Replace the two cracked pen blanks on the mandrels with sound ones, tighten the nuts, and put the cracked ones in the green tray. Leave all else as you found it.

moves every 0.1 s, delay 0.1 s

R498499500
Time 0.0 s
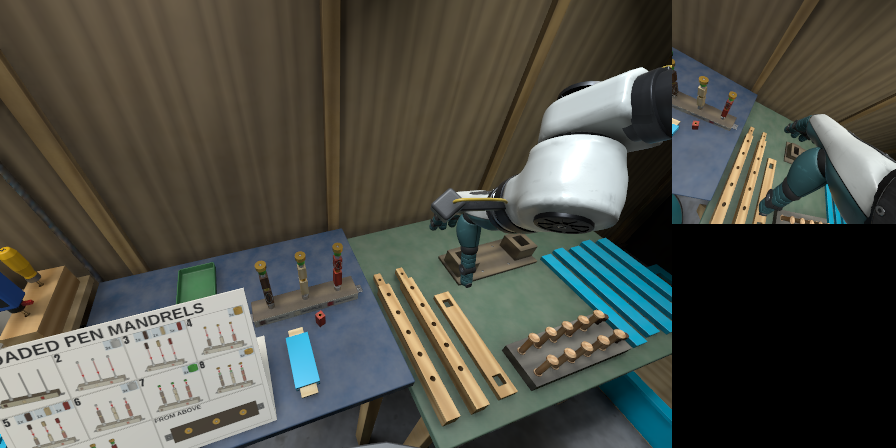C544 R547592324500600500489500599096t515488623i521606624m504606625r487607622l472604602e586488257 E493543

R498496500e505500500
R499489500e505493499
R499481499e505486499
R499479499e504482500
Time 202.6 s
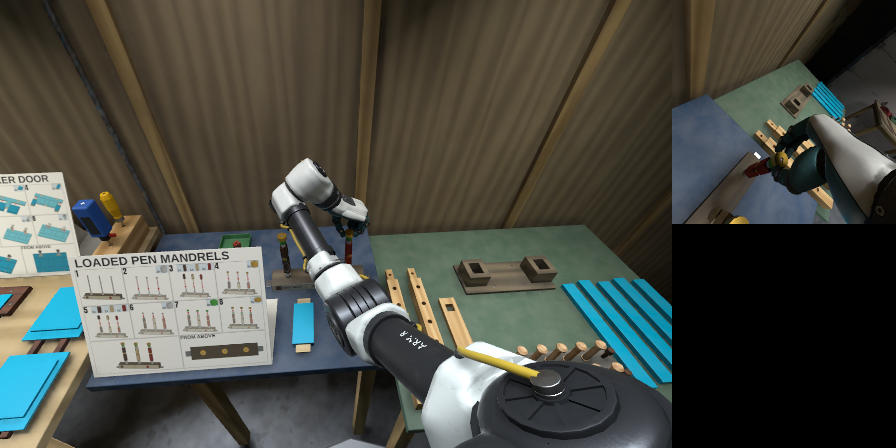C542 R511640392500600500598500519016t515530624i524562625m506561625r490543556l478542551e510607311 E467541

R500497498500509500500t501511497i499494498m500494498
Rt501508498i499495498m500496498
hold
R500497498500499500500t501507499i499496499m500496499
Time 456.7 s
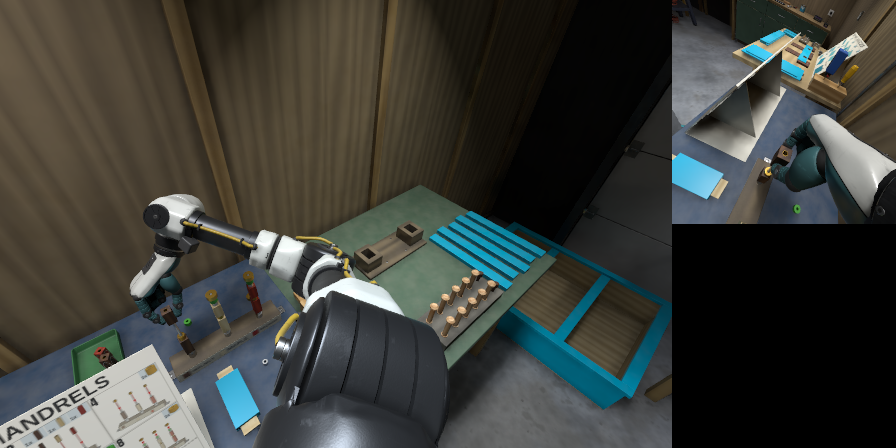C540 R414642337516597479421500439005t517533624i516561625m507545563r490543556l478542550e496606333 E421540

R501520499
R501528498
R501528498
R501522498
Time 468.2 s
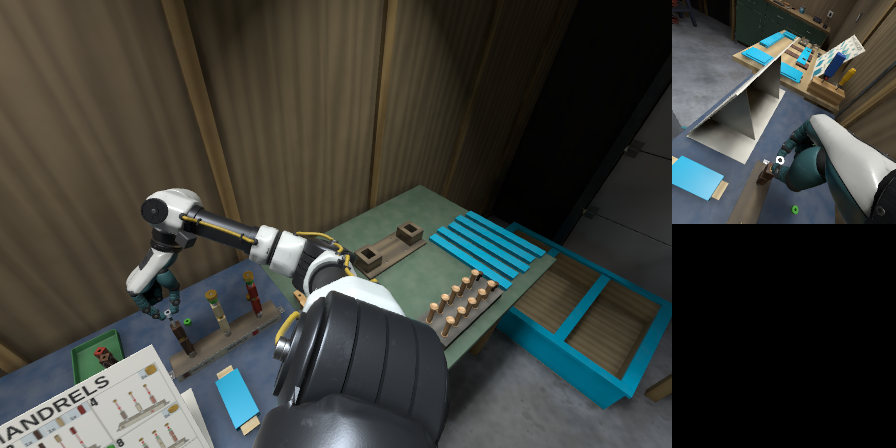C540 R413638336516597479421500439002t516534624i516557625m506544568r490541561l478540555e496605334 E421540

R499500498
R498500498
hold
R500498498
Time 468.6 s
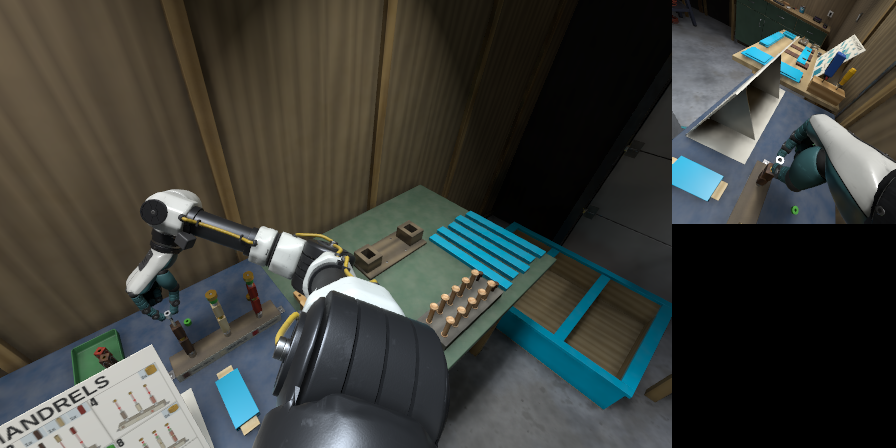C540 R413639336516597479421500439002t516534624i516557626m506544568r490541561l478540555e496605334 E421540

R502498497
R503498498
R502498499
R501498501
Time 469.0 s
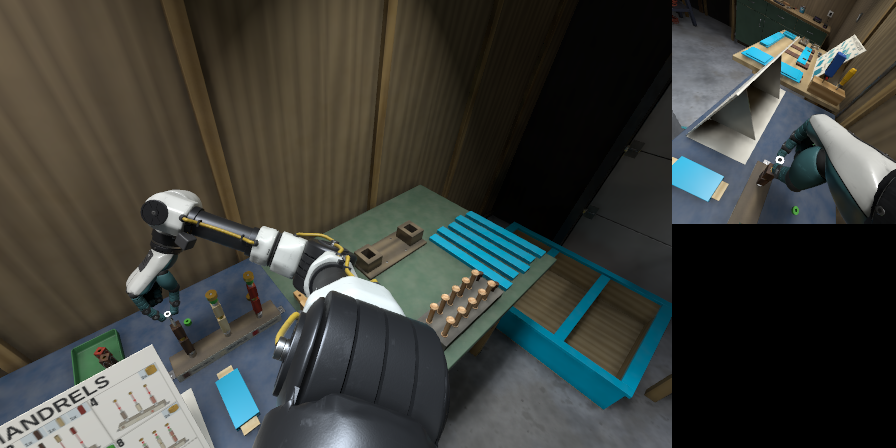C540 R414639336516597479421500439002t515534624i516557626m506544568r490541561l478540555e497605334 E421540

hold
R500498501
R499498500
R499498499
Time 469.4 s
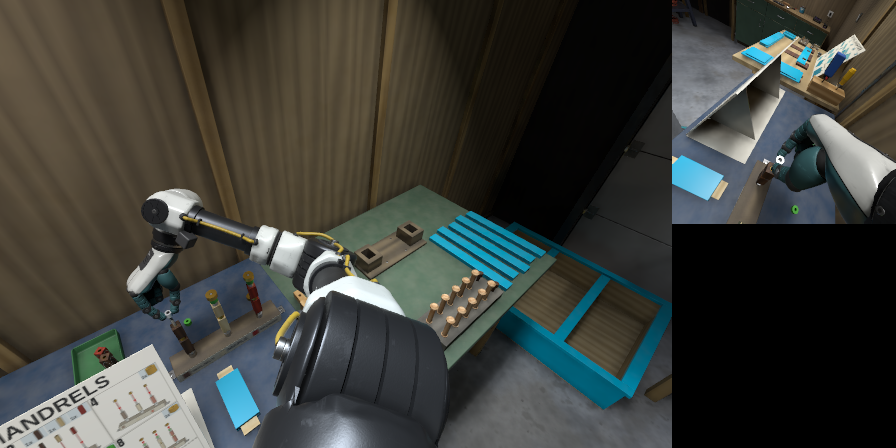C540 R414639336516597479421500439001t515534624i516557626m506544568r490541561l478540555e497605334 E421540

R499499498
R500499497
hold
R501498498
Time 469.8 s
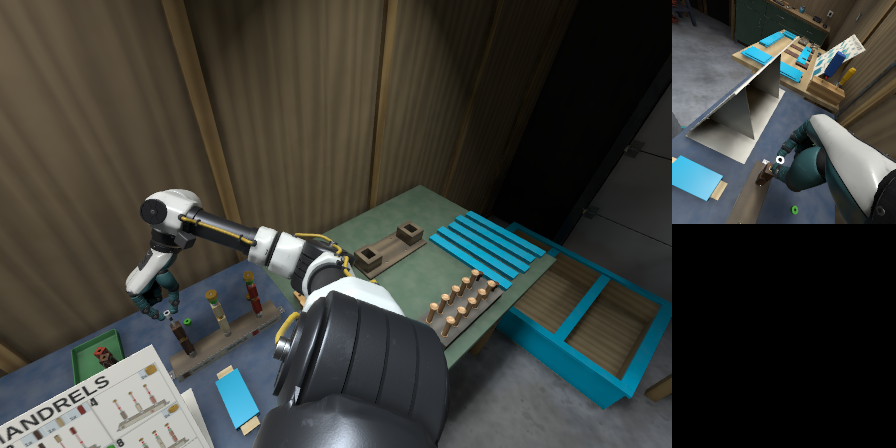C540 R413639336516597479421500439001t515534624i516557626m506544568r490541561l478540555e496605334 E421540

hold
R501498499
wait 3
R500502499
R500507498
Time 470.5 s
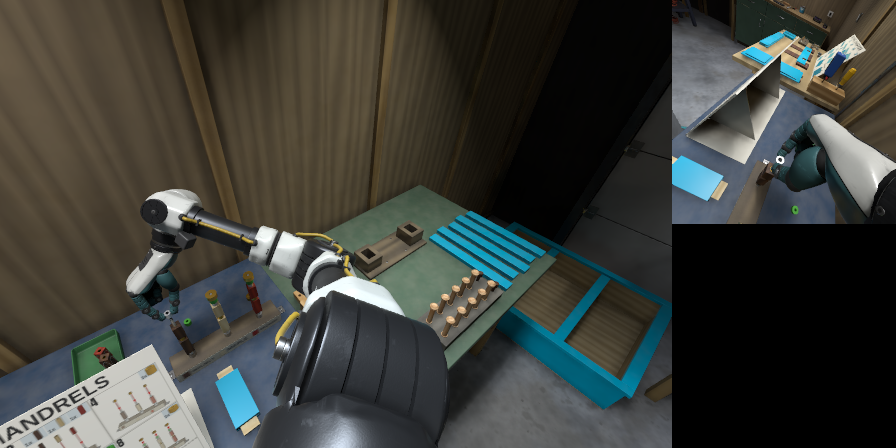C540 R413639336516597479421500439001t515534624i516557626m506544568r490541561l478540555e496605334 E421540

R501510498
R501509498
R501505499
hold
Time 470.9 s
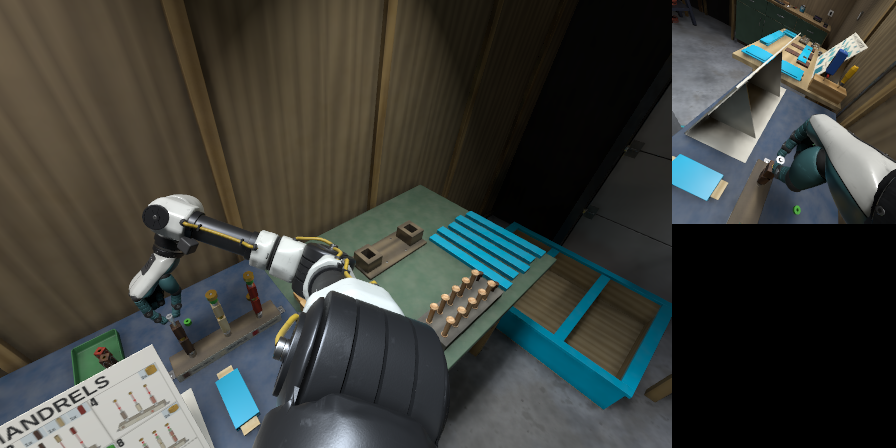C540 R413643336516597479421500439001t515534624i516557626m506544568r490541561l478540555e496607333 E421540

hold
R500499498
R499499498
R500499498
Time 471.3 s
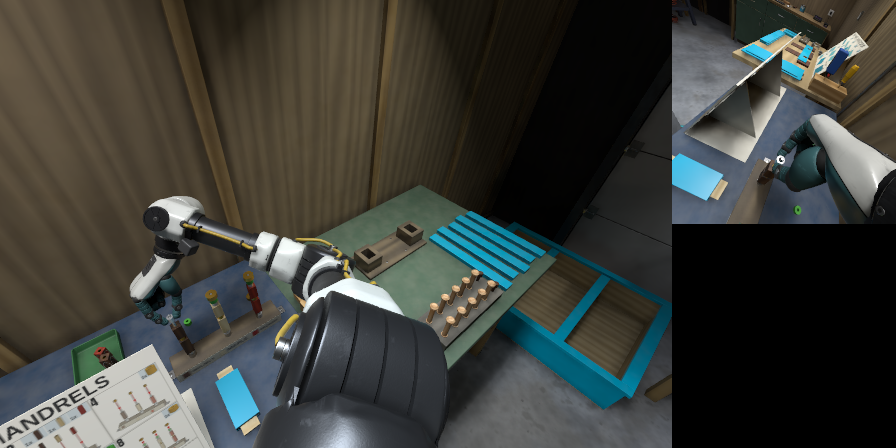C540 R413643336516597480421500439001t515534624i516557626m506544568r490541561l478540555e496607333 E421540

R501500498
R502499498
R502499499
hold
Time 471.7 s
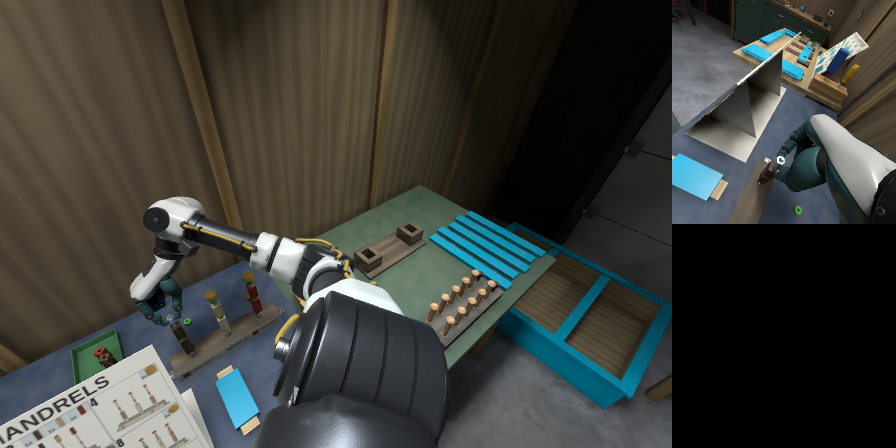C540 R414643336516597479421500439001t515534624i516557626m506544568r490541561l478540555e496607333 E421540

R501499500
R500498501
Rt502504500
R499498499
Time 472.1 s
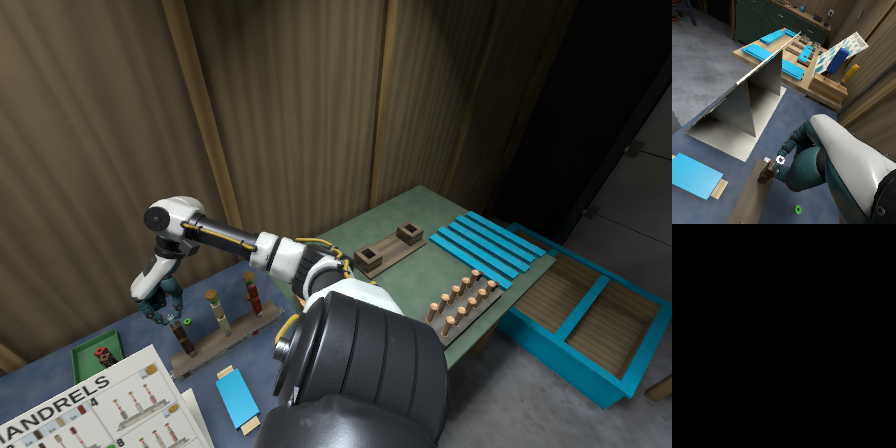C540 R414643336516597479421500439001t515534624i516557626m506544568r490541561l478540555e496607333 E421540

R499499498
R499499497
hold
R501498498
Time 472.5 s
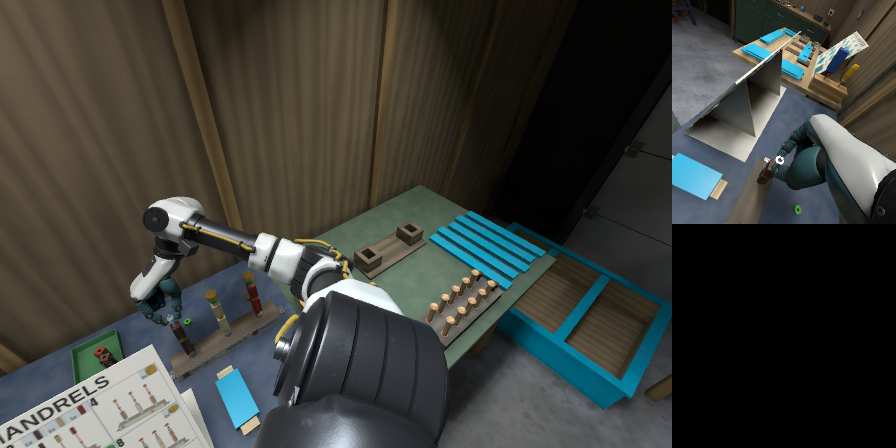C540 R413643336516597479421500439002t516533625i516557626m506544568r490541561l478540555e496607332 E421540

hold
Rt499505498
hold
hold
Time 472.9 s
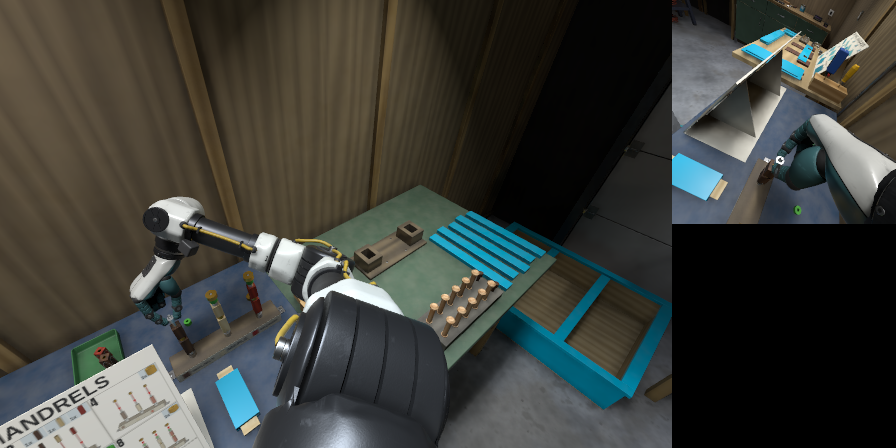C540 R413643336516597479421500439002t515534625i516557626m506544568r490541561l478540555e496607333 E421540

hold
R501503499
R501507499
R501509499
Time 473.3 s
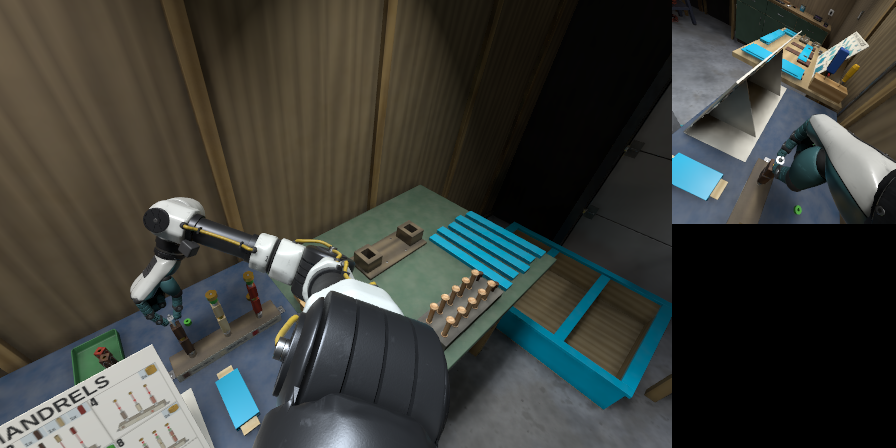C540 R413645336516597479421500439001t515534624i516557626m506544568r490541561l478540555e496608332 E421540

R500507499
R500504499
hold
Rt502505499
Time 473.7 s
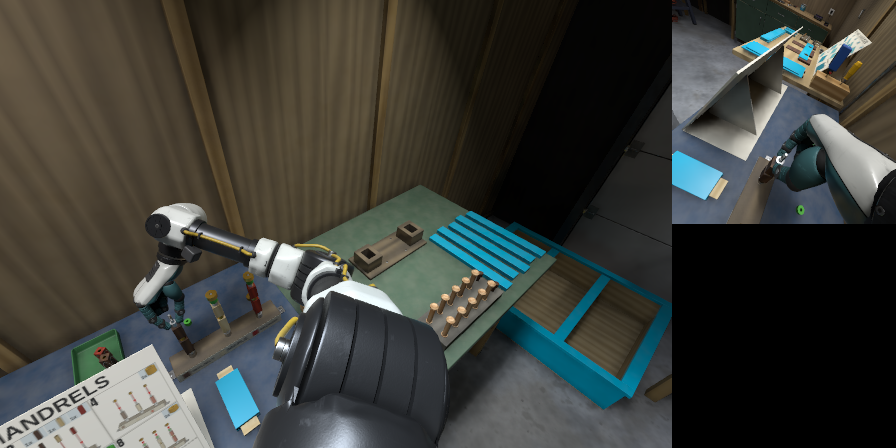C540 R413647336516597479421500439002t515534624i516557626m506544568r490541561l478540555e496609331 E421540

hold
hold
Rt500502499i500497499
Rt499500500i500499500
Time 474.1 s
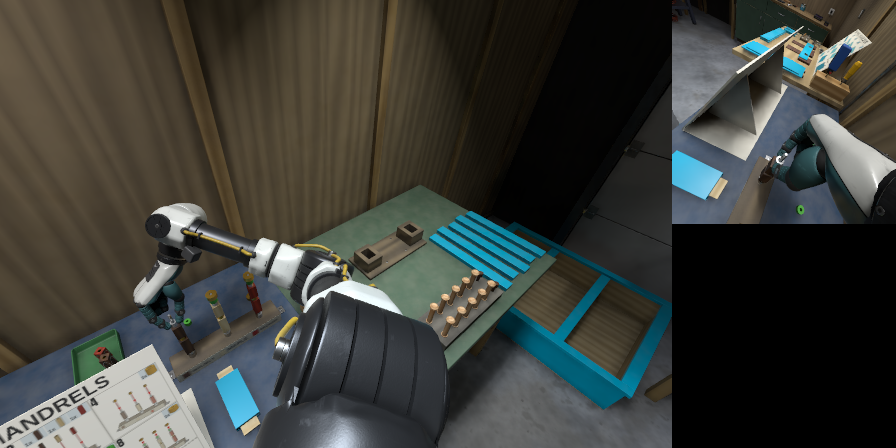C540 R413647336516597479421500439002t516534624i516557626m506544568r490541561l478540555e496609331 E421540

Rt499498500i500502500
Rt500496500i500504500
Rt500490500i499512500m500500502r500500501l500500501
Rt500493500i499511500r500500502l500500502
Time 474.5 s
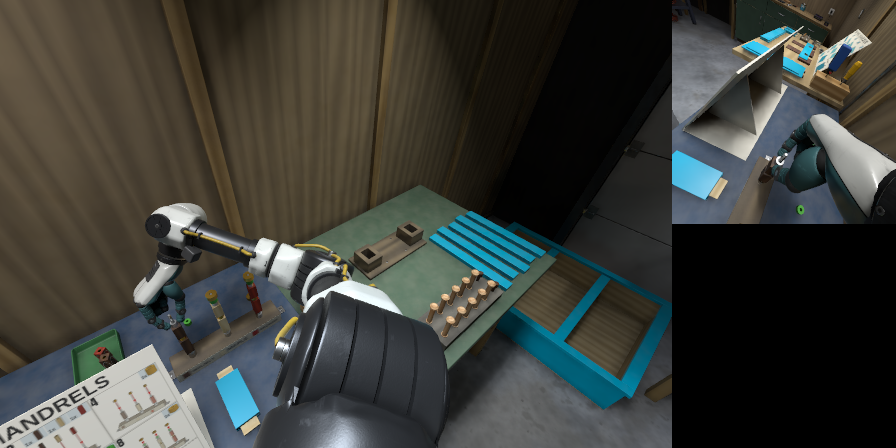C540 R413647336516597479421500439007t515530624i516560626m506544568r490541561l478540555e495609331 E421540

Ri499507500m500499503
Rm500499503r500500502l500500502
Rm500500502r500500502
Rm500501502r500500502
R501492498t500501500l501500501
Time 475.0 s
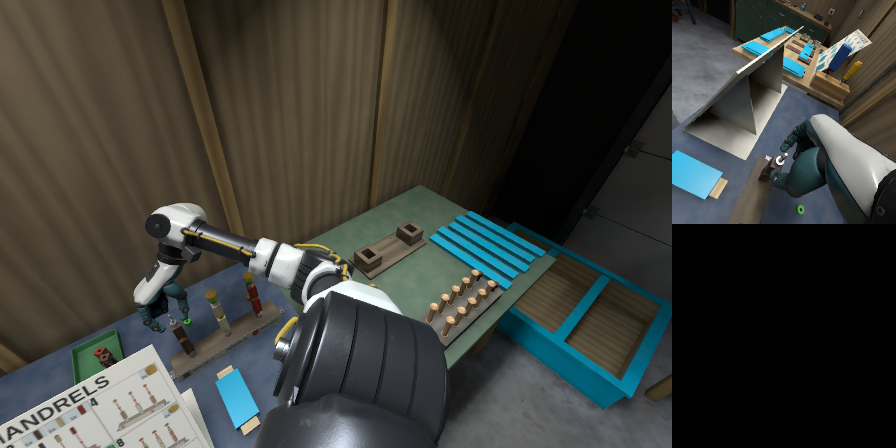C540 R413647336516597479421500439017t515524624i515569626m506543572r490541564l478540558e496609331 E421540

R501481498r500499501
R500471499500501500500m500500501r500499501
R499467500500504500500l500499501
R497478505500509500500
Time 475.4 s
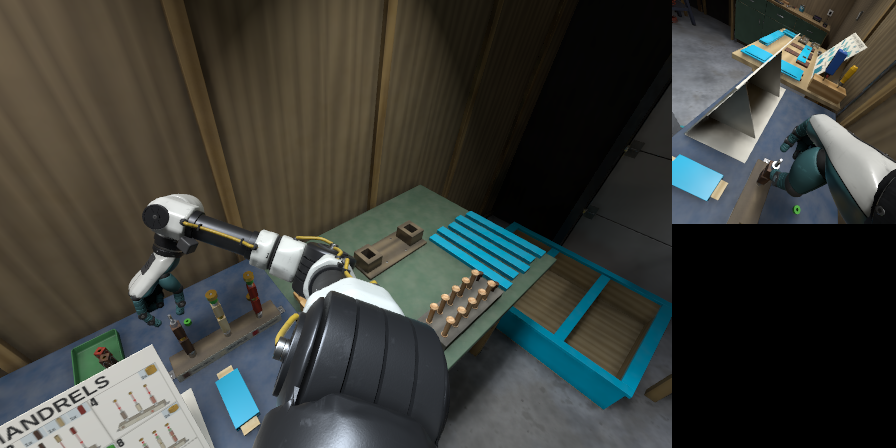C540 R413638336515597479420500441016t515525624i515569626m507543574r490540566l479540559e497605335 E421540

R494499512500514500500
R491522518500518500500
R488537522500520500500
R487544523500520500500
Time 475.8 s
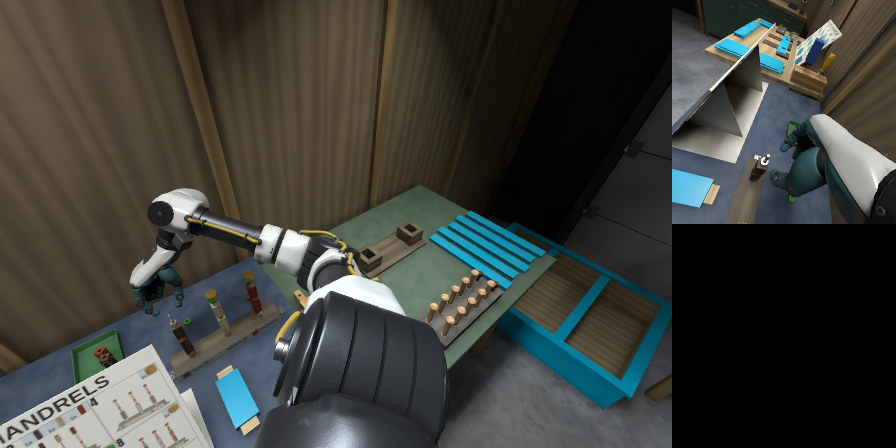C540 R410642342512597477410500457016t515525624i515569626m507543574r490540566l478539559e498604335 E421540

R487547523500519501500
R487548523501519501500
R487548523501519500500
R486549524501520500500
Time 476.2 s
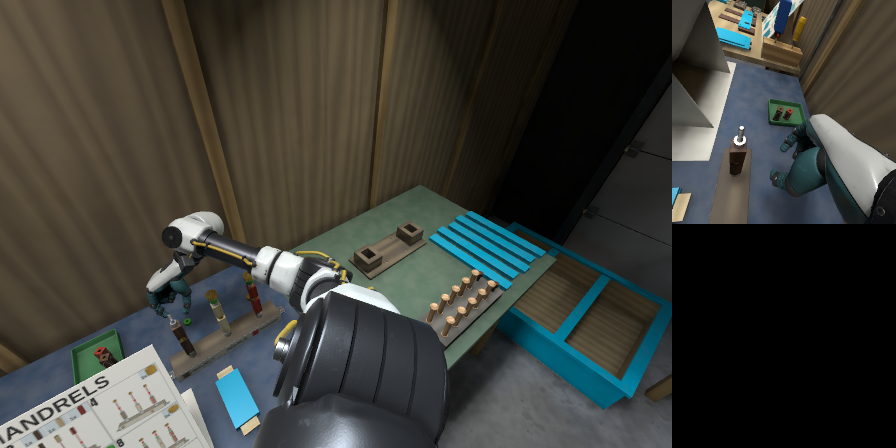C540 R405661351505596474402500482016t515525624i515569626m507543574r490540566l478539559e495611329 E421540

R487549524501519500500
R488544521501517500500
R490534516502514500500
R494522510502510501500
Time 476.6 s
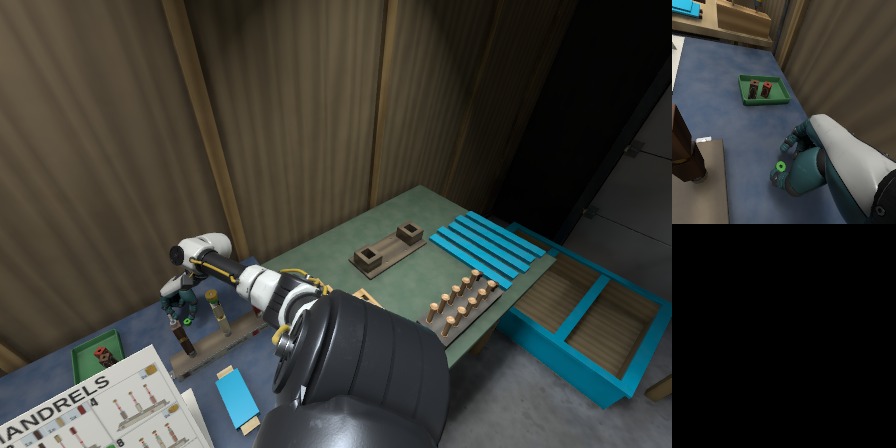C540 R400681361498596473400501509016t515525624i515569626m507543574r490540566l478539559e482615322 E421540

R498510504
hold
hold
hold
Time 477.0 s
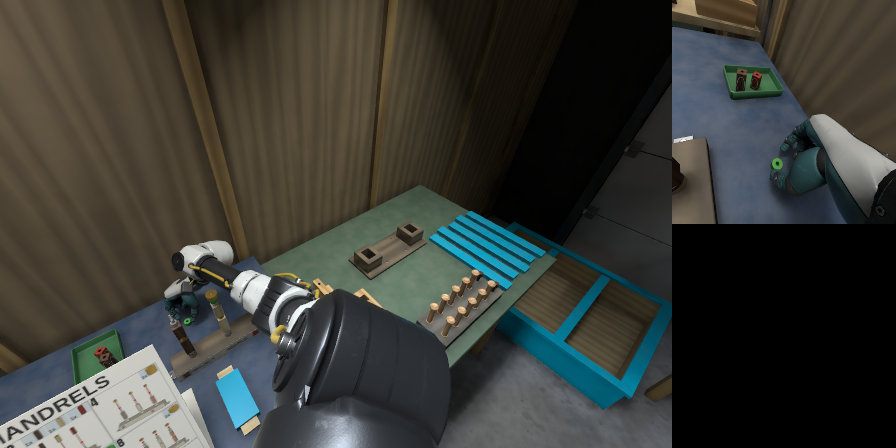C540 R399684363496597474401500513016t515525624i515569626m507543574r490540566l478539559e480615321 E421540

hold
R500501499
R501505499
R501507499
R501507498
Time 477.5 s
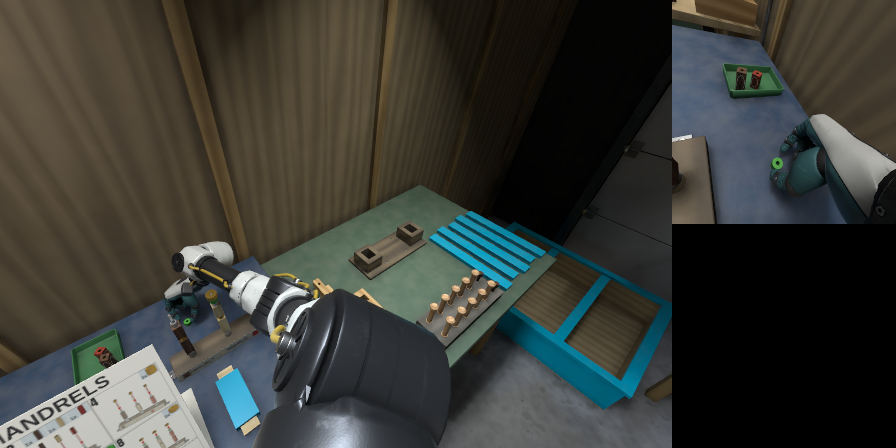C540 R399685363496597475401500513016t515525624i515569626m507543574r490540566l478539559e479615320 E421540

R500504498
hold
hold
hold
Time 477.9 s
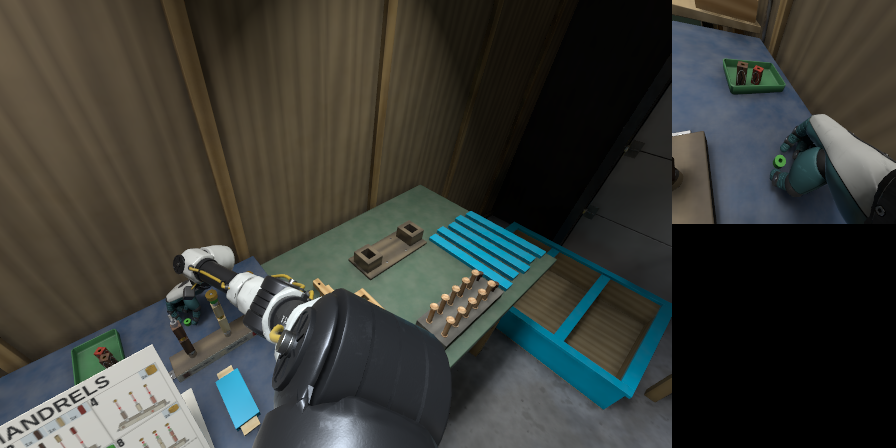C540 R399688363496597474401500513016t515525624i515569626m507543574r490540566l478539559e477614320 E421540

hold
hold
R501497499
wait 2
Rt500505500i500494500
hold
Rt500505500i500493500
Rt500504500i501493500
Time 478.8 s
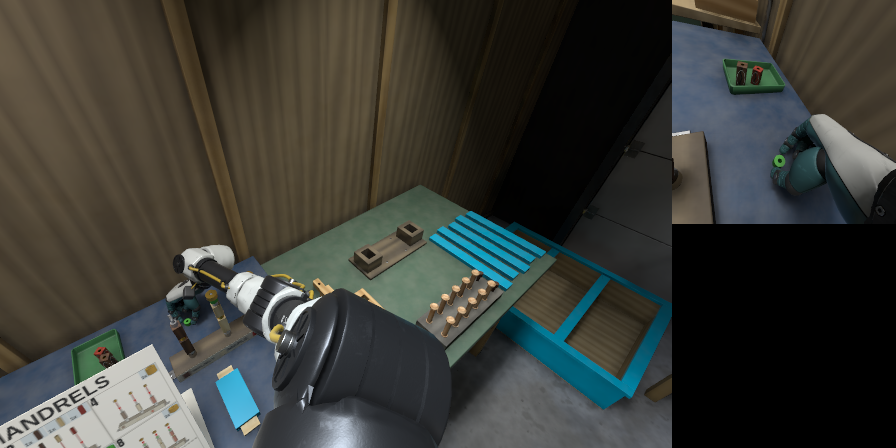C540 R399688363496597475401500512011t515529624i515565626m507543574r490540566l478539559e477614320 E421540

Rt500504500i501493500
Rt500501500i500497499
Rt501505499i501494498m500500499r500500499l500500499
Rt501506498m500500497r500500497l501500497
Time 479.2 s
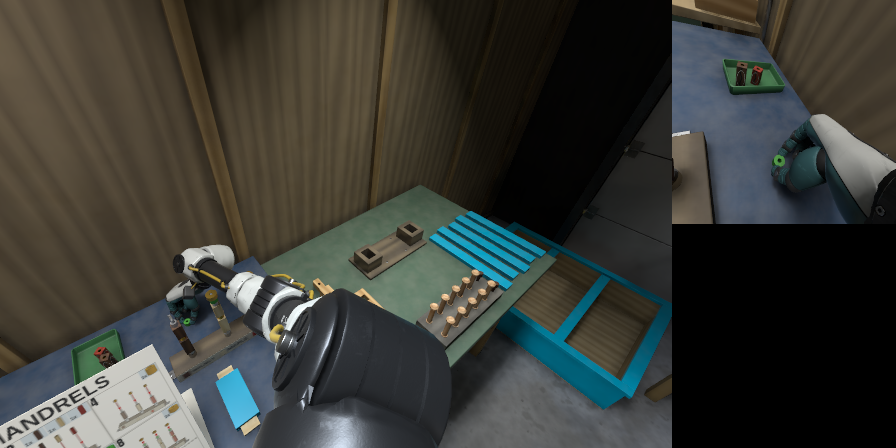C540 R399688363496597475401500513006t515530625i516560626m507543574r490540566l478539559e477614320 E421540

Rt501508498i501493498
Rm500500497r500500497l501500497
Rm500500497r500500497
Rt501506498m500500497l500501498
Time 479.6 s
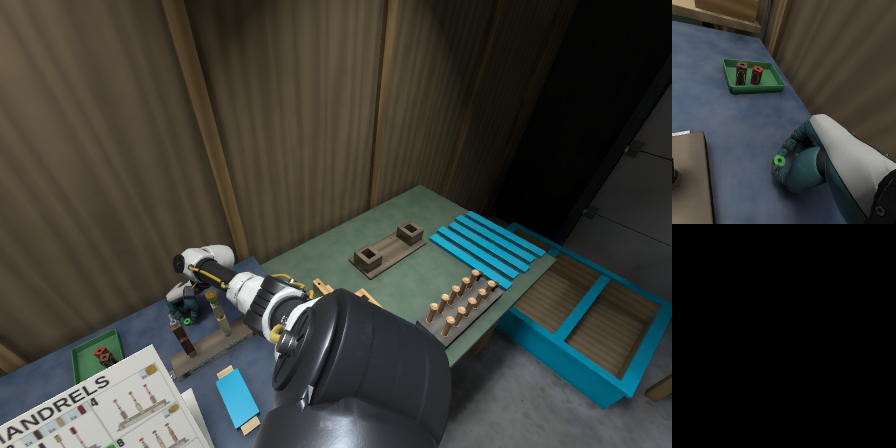C540 R399688363496597475401500513005t515531624i516559626m507544571r490540562l479539556e477614320 E421540

hold
R501496498m500500497r499501499l500501499
R502490498
R502482498500499500500
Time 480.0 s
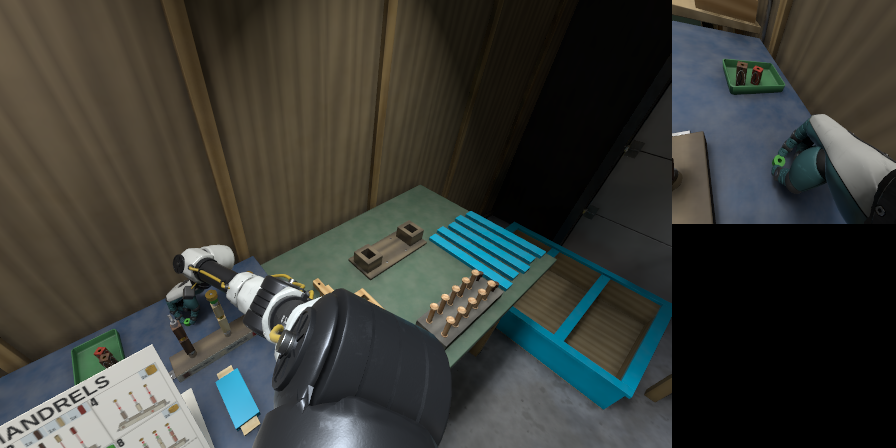C540 R399688363496597475401500512005t515531624i516559626m507544568r490540560l479540554e477614320 E421540

R504470495500495500500r500501499l500500499
R505460490500489500500
R509451484500484500500
R512448478500482499500
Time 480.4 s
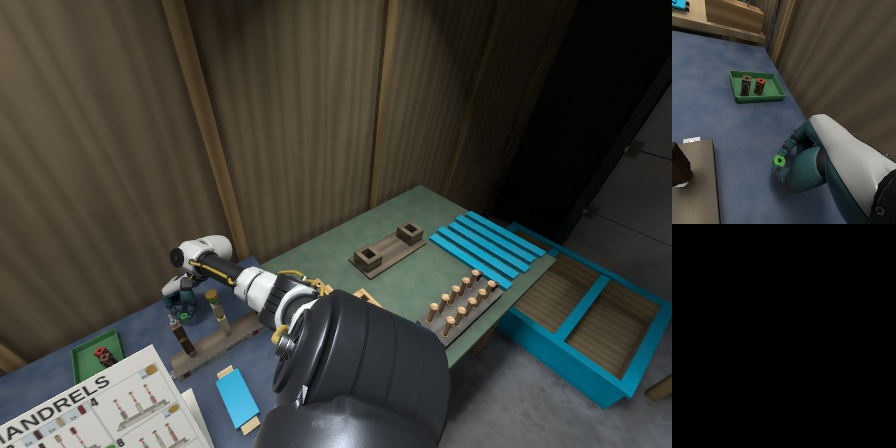C540 R400678361498597475400499506005t515531624i516559626m507544566r490541559l478541553e484615323 E421540

R515446474500481499500
R515447472499481500500
R515447471499481500500
R515447471499480500500
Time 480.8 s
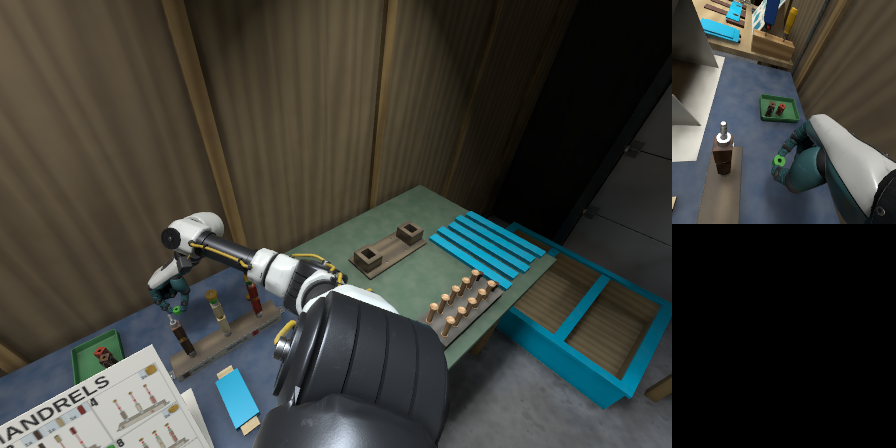C540 R405658352505597476402500481005t515531624i516559626m507544566r490541559l478540553e494611329 E421540

R516448471499480499500
R515450472499480499500
R513462475499480500500
R510476479499480500500
